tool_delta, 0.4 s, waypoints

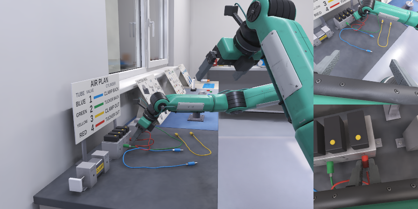R -105 386 1068, -55 83 13, 24 1 97, 14. L 169 66 674, -30 65 70, 93 4 36, 110. Camera 430, 0 21 98, 100 1 0

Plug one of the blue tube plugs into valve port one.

R498499497500500500514 L500500501500500500497
